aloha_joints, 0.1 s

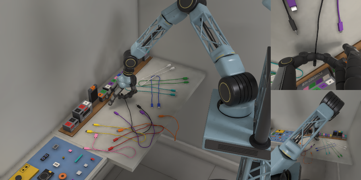R joints 54 59 39 104 -57 31 -19, 690 -261 850, 15 6 -99, 79 59 16, 0, tips 0 -12 158, 30 95 176, 0 6 161, -30 95 176. Torso joints 592. Base. Camera 116 1435 2290, 22 -76 -61, -96 -27 -2
[0.951, 1.026, 0.687, 1.816, -0.988, 0.532, -0.325, 0.00, 0.000, -0.012, 0.158, 0.030, 0.095, 0.176, 0.000, 0.006, 0.161, -0.030, 0.095, 0.176, 0.592, 0.000, 0.000, 0.000]

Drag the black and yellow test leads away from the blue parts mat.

[0.950, 1.026, 0.686, 1.816, -0.989, 0.532, -0.325, 0.00, 0.000, 0.001, 0.151, 0.030, 0.096, 0.176, 0.000, -0.015, 0.147, -0.030, 0.095, 0.176, 0.592, 0.000, 0.000, 0.000]
